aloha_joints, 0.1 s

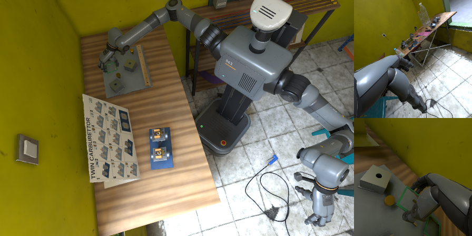R joints -38 82 27 92 77 -43 15, 424 -697 72, 2 -1 -100, 92 -39 2, 65, tips 17 6 124, 27 88 125, 6 87 125, -13 41 61. L joints -14 71 34 130 50 -103 64, 423 509 239, 1 0 -100, -64 -77 0, 96, tips 17 13 122, 29 -106 123, 6 -107 125, -18 -107 121. Torso joints 606. Base. Camera 710 148 1064, -27 -28 -92, -66 75 -3
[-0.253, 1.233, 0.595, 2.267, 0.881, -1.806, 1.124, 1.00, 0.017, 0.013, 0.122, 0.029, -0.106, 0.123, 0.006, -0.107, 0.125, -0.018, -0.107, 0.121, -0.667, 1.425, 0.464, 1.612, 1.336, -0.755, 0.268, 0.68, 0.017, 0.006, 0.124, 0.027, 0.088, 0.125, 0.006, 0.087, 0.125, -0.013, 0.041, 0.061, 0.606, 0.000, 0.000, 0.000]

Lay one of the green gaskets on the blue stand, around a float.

[-0.250, 1.235, 0.597, 2.265, 0.885, -1.809, 1.123, 1.00, 0.017, 0.013, 0.122, 0.029, -0.106, 0.123, 0.006, -0.107, 0.125, -0.018, -0.107, 0.121, -0.675, 1.424, 0.515, 1.711, 1.435, -0.792, 0.096, 0.53, 0.017, 0.008, 0.124, 0.027, 0.087, 0.125, 0.006, 0.085, 0.125, -0.013, 0.041, 0.062, 0.605, 0.000, 0.000, 0.000]
